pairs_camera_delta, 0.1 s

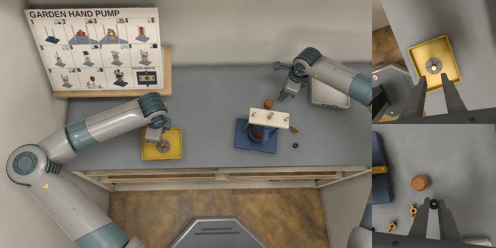R 400 -118 1168, 0 34 94, 41 -86 31, 18. L -93 45 1029, 1 35 94, 16 -93 35, 32. Base. Camera 1916, 0 -35 -94

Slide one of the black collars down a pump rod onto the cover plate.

R: position x=-33 y=+10 z=-62 rotation rx=-0.5 ry=+1.1 rz=+2.8 grip=-10 | L: position x=+0 y=+0 z=+0 rotation rx=+0.0 ry=-0.1 rz=+0.0
